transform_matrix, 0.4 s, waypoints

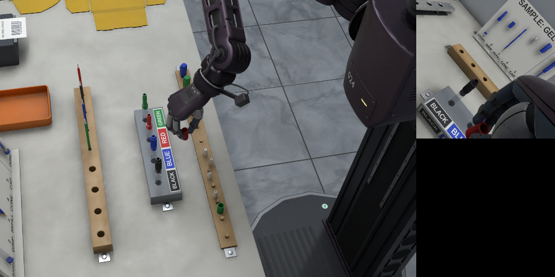R 452 -81 144, 0 1 -100, 99 16 0, 8, tips 13 27 104, 20 48 105, 5 48 106, -8 35 51, -18 34 46. Base. Camera 670 664 1146, -21 -57 -80, -96 27 6
matrix: -0.160 0.987 0.000 0.452 0.987 0.160 0.006 -0.081 0.006 0.001 -1.000 0.144; gripper: 0.008; thumb: 0.013 0.027 0.104; index: 0.020 0.048 0.105; middle: 0.005 0.048 0.106; ring: -0.008 0.035 0.051; little: -0.018 0.034 0.046
base: 0.000 0.000 0.000

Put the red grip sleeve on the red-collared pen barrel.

matrix: 0.017 1.000 -0.001 0.504 1.000 -0.017 0.003 -0.146 0.003 -0.001 -1.000 0.161; gripper: 0.000; thumb: 0.013 0.033 0.103; index: 0.019 0.045 0.104; middle: 0.005 0.045 0.104
